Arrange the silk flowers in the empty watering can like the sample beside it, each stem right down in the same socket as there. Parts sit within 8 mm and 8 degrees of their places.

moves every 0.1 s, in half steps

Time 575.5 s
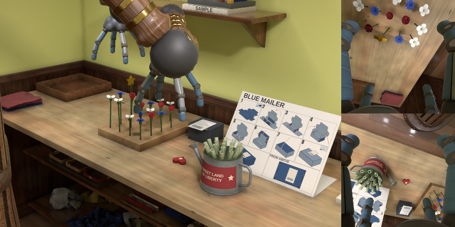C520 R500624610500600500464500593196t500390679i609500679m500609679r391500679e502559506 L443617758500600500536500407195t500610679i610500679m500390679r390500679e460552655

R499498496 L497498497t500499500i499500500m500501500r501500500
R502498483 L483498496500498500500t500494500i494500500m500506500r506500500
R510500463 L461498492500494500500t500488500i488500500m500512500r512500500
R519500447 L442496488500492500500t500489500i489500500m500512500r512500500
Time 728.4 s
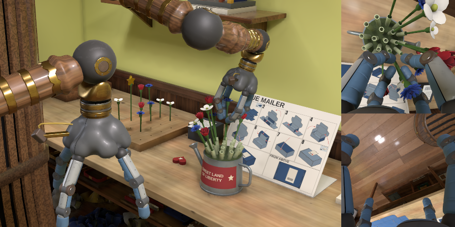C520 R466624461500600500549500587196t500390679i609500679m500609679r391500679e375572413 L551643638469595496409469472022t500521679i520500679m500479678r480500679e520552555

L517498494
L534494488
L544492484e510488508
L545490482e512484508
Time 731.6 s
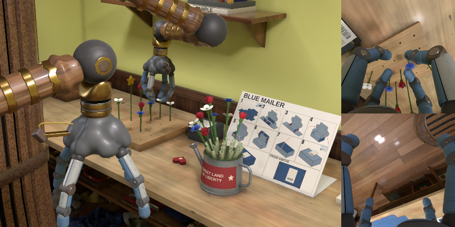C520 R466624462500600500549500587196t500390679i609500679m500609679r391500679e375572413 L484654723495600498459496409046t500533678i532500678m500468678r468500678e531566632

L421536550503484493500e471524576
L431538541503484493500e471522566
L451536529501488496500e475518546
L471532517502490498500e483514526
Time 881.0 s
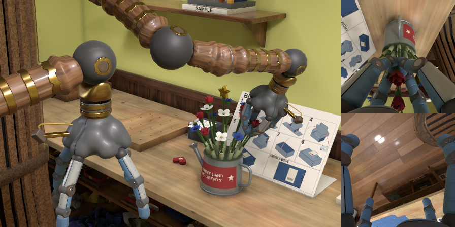C520 R466624461500600500549500587196t500390679i609500679m500609679r391500679e375572413 L568645609469590531500533405000t500509679i510500680m499490680r489500679e500562539

L493512508t499490494
L493514508t499490494
L491518508t499490494i490500494
L491520508t499490494
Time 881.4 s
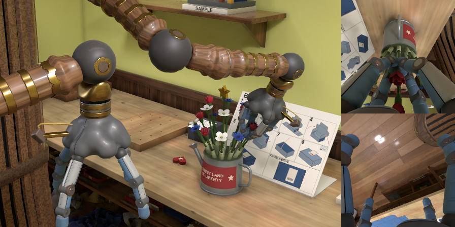C520 R465624461500600500549500587196t500390679i609500679m500609679r391500679e375572413 L567648610469590531500533405000t500509679i510500680m499490680r490500679e499564539

L491518508t499490494e503506505
L492516510t499490494e503504505
L493514508t499490495m500516491e503506505
L497508505t499490495
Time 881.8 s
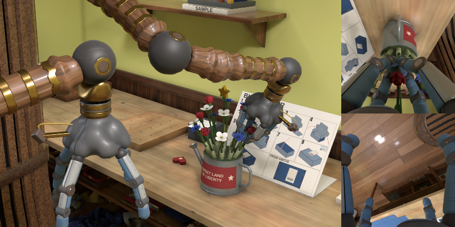C520 R465624461500600500549500587196t500390679i609500679m500609679r391500679e375573413 L566652611469590531500532405000t500509679i510500680m500490680r490500679e499565540

Lt499490494r513499492
Lt499490494
Lt499490494i490500495
Lt499490494m499516490
Lt499493496i492500496m499512493r510500494
Lt500498499i497500499m500504498r503500499
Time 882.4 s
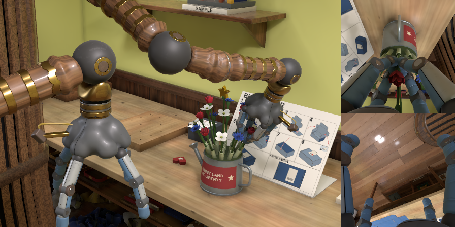C520 R465624461500600500549500587196t500390679i609500679m500609679r391500679e375573413 L566652611469590531500533405000t500509680i510500680m500489680r489500679e499565540

Lt500501500i501500500m500499500r499500500
Lt500501500m500499500r499500500
Lt500502499i502500499m500498499r498500499
Lt500502499i502500499m500498499r498500499
Lt500506499i506500499m500494499r494500499
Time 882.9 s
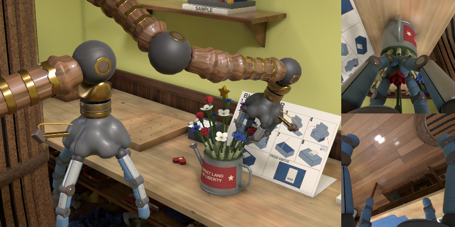C520 R465624461500600500549500587196t500390679i609500679m500609679r391500679e375573413 L566652611469590531500533405006t500512679i512500679m500487679r487500678e499565540

Lt500510500i510500500m500490500r490500500
Lt500514500i514500500m500486500r485500501
Lt500512500i512500500m500488500r488500501
Lr493500501
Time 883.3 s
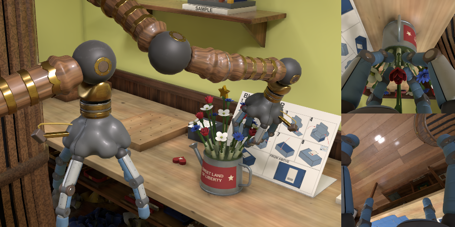C520 R465624461500600500549500587196t500390679i609500679m500609679r391500679e375573413 L566652611469590531500533405034t500527679i526500679m500474679r473500679e499565540

Lr498500500
hold
hold
L507486494
L515470486
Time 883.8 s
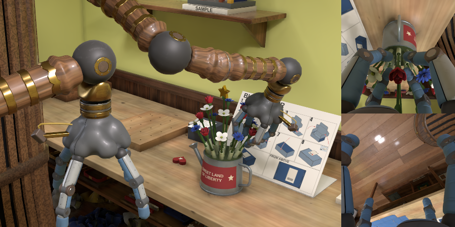C520 R465624461500600500549500587196t500390679i609500679m500609679r391500679e375573413 L566651610469590531500533405038t500528679i528500679m500471679r472500679e499565540

L521460483
L519458484
L519456486e514472497
L519452486e516470499
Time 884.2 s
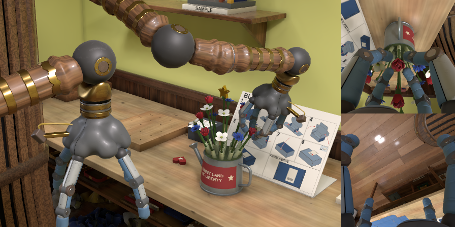C520 R465624461500600500549500587196t500390679i609500679m500609679r391500679e375573413 L571642606469590531500533405038t500528679i528500679m500471679r472500679e501559538

L527442482e521466502
L535434482e526462505
L543428482e531458510
L544430486e534460515
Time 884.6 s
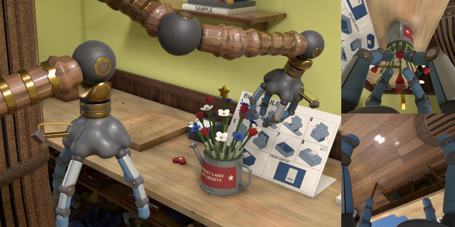C520 R465624461500600500549500587196t500390679i609500679m500609679r391500679e375573413 L579628602469590531500533405038t500528679i528500679m500471679r472500679e506551538

L539444490e530466516
L527460494e524476515
L514478497
hold
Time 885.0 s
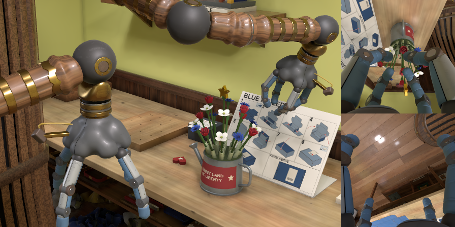C520 R466624461500600500549500587196t500390679i609500679m500609679r391500679e375572413 L585619599469590531500533405038t500528679i528500679m500471679r472500679e510545540

hold
hold
hold
hold
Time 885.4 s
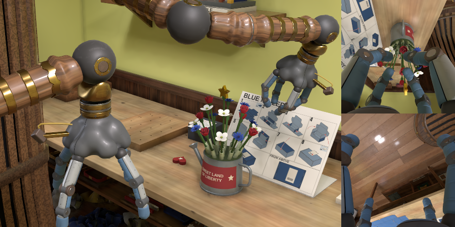C520 R465624461500600500549500587196t500390679i609500679m500609679r391500679e375572413 L585619599469590531500533405038t500528679i528500679m500471679r472500679e510545540

hold
hold
hold
hold
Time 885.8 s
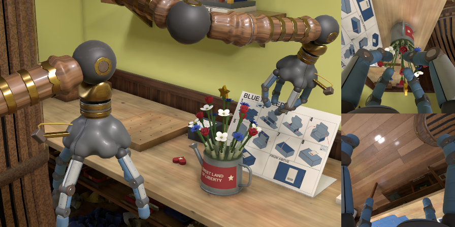C520 R465624461500600500549500587196t500390679i609500679m500609679r391500679e375572413 L585619599469590531500533405038t500528679i528500679m500471679r472500679e510545540

done
